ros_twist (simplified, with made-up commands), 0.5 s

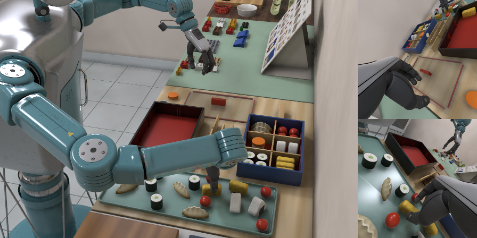R 578 -254 845, 0 0 -100, -13 99 0, 16, tips 15 25 125, 15 68 126, 6 43 75. L 529 259 911, 0 0 -100, -77 64 0, 40, tips 15 -20 124, 21 -74 125, 4 -74 125. Base. Camera 550 -1079 1590, -6 83 -55, 100 6 -1

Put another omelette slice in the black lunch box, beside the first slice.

right_twist: {linear: {x: 0.000, y: 0.000, z: -0.014}, angular: {x: 0.00, y: 0.00, z: 0.00}}
right_gripper: {position: 0.012}
right_thumb: {thumb_x: 0.000, thumb_y: 0.007, thumb_z: 0.000}
right_index: {index_x: 0.000, index_y: -0.008, index_z: 0.000}
right_middle: {middle_x: 0.000, middle_y: 0.000, middle_z: 0.000}
left_twist: {linear: {x: 0.000, y: 0.000, z: 0.000}, angular: {x: 0.00, y: 0.00, z: 0.00}}
left_gripper: {position: 0.040}
left_thumb: {thumb_x: 0.000, thumb_y: 0.000, thumb_z: 0.000}
left_index: {index_x: 0.000, index_y: 0.000, index_z: 0.000}
left_middle: {middle_x: 0.000, middle_y: 0.000, middle_z: 0.000}
cmd_vel: {linear: {x: 0.000, y: 0.000}, angular: {z: 0.000}}
